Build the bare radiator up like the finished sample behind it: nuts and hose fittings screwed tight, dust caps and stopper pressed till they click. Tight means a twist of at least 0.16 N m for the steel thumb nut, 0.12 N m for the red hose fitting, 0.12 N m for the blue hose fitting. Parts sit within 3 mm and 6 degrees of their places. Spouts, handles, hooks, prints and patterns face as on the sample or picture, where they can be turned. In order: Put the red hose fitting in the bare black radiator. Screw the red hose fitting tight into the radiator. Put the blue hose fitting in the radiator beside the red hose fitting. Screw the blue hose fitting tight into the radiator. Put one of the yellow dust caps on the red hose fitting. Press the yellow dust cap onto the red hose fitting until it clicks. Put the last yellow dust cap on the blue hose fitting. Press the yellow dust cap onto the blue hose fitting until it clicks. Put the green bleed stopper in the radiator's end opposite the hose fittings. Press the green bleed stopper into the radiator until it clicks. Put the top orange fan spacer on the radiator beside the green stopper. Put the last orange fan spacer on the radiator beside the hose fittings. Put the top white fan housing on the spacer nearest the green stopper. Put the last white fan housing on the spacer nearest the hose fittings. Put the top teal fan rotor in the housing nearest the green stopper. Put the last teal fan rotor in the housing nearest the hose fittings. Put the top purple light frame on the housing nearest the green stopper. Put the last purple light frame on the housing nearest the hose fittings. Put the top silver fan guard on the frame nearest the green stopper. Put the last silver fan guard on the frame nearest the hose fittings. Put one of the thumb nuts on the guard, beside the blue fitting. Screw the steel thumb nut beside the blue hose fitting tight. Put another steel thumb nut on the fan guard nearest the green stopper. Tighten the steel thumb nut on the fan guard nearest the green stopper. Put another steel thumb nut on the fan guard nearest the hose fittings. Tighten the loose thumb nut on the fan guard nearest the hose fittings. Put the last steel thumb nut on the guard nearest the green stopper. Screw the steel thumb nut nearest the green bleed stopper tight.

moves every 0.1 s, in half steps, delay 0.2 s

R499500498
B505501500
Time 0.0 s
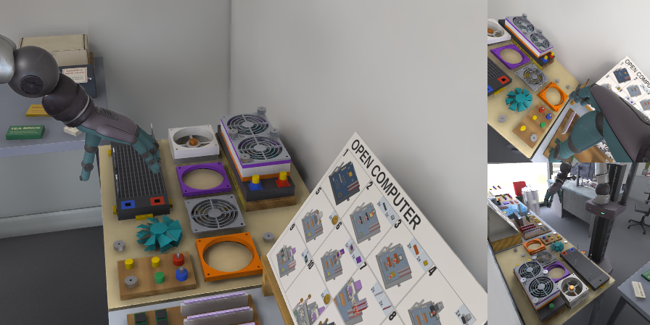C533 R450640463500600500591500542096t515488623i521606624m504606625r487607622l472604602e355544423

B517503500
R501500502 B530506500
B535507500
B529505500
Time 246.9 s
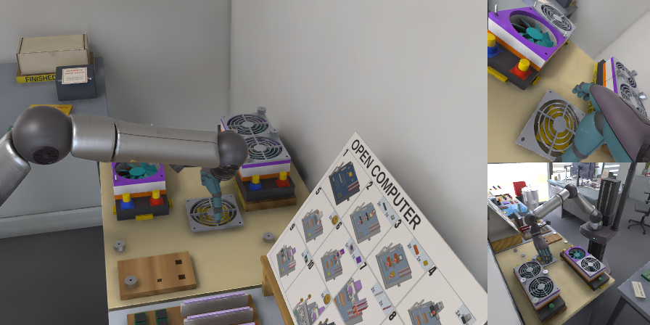C533 R489699519500600501478499598096t515476616i521618616m504619618r488618614l472613596e421622459

R500506500
R500516500
R500530500499500498500
R497538500
R497538500
R497530500
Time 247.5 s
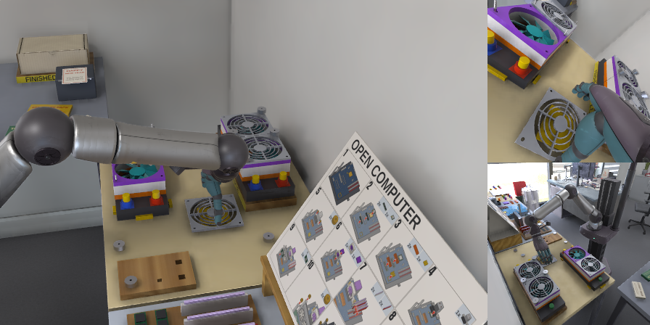C533 R489702519500600501478499598096t515476616i521618616m504619618r488618614l472613596e422623459

R499518498500500500500
hold
hold
hold
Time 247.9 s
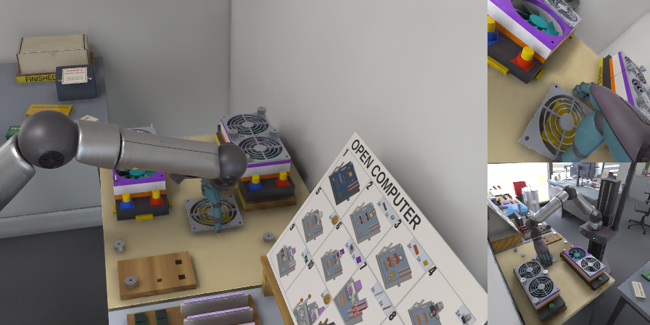C533 R489707519500600501478500598096t515476616i521618616m504619618r488618614l472613596e423624459

hold
Rt500505503i500495503m500495503r500496503l500494504
hold
Ri500495503m500495503r500496503
Rt500503501i500496503m500495503r500495503
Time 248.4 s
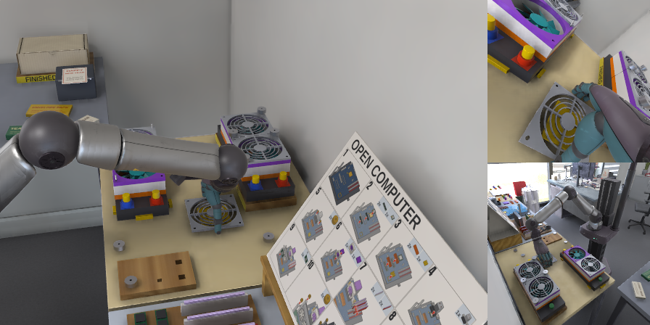C533 R489708519500600500478500598096t515478617i521616618m504616619r488617616l473609599e423625459

Rt500499500i500501500m499500500r500495503
Rt500502500i500499500m500500499l499503498
R499492498r500499500
R499480498t500505502i500496502m500497502r500498501l499500500
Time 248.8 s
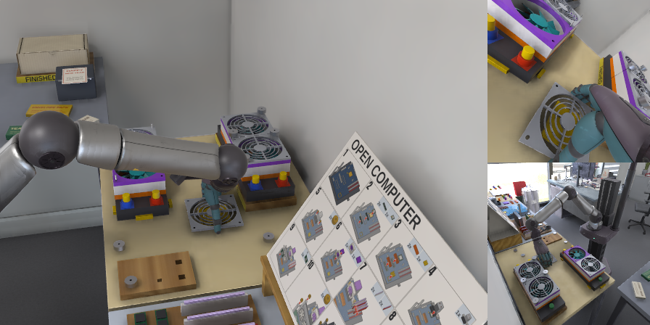C533 R489707519500600501478499598096t515479618i521614620m504613622r488612619l473604602e423625459

R499458498i500496502
R499434498r500498501
R491416502500506500500t499504501r500497501
R477406510500518500500r500496501
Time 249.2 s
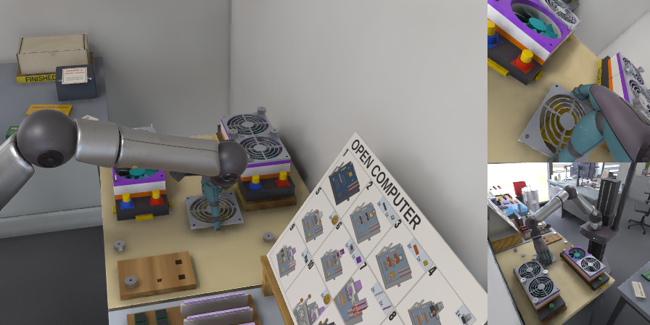C533 R489705519500600500478500598096t516481619i521613620m504613622r487612619l473602603e423624459

R462416517500530500500
R452438523500542500500
R447462524500548500500
R444476526500550500500t497503501m501498500r501497501
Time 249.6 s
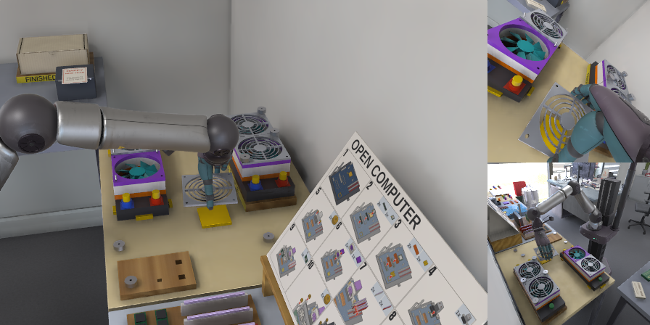C533 R485690521500600500488500599096t516481619i521613620m504613623r487612619l473602604e416617459

R444482526500550500500
R443484527500550500500
R444486526500550500500
R444486526500550500500
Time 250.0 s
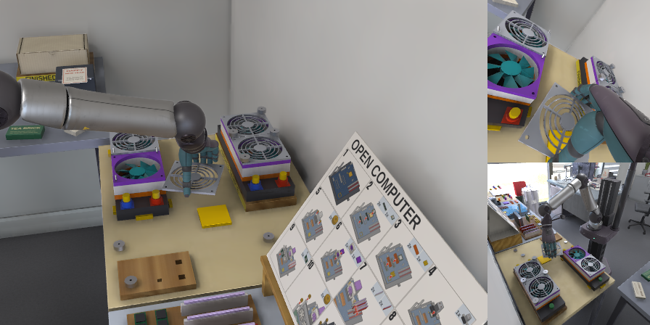C533 R477686525500600500516500599096t515481619i521613620m504612622r488612619l473602604e402607460

R444484526502550499500
R444484526502550499500t500504501r500497501
R441484526500550500500
R443484527500550500500
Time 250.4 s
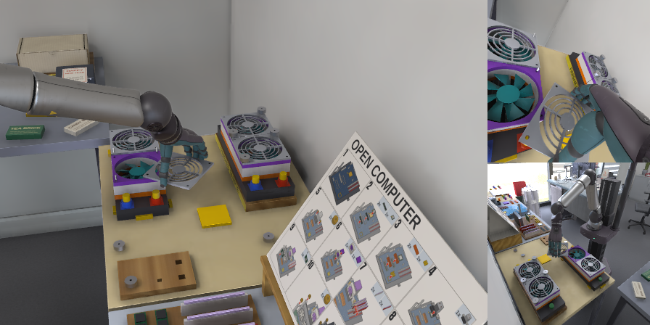C533 R468684530500600500544500590096t515481619i521612620m504612622r488612619l473602603e389600463

R443484527500550500500
R444484526500550500500
R444484526500550500500
R444484526500550500500
